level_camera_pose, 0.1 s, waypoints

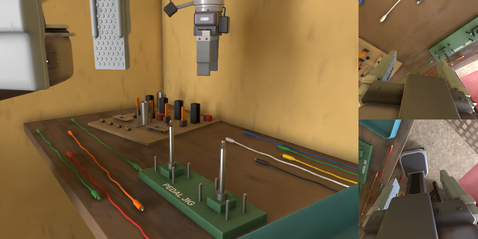R -70 14 218, 0 100 0, -27 0 -96, 94. L 67 72 747, 0 100 0, -27 0 -96, 94. Base. Camera 304, 0 25 97, 100 1 0
R483504304500600500473500404094 L517518437500600500473500404094 B500500500

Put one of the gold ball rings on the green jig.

R483503306500600500473500404094 L517518438500600500473500404094 B492541488
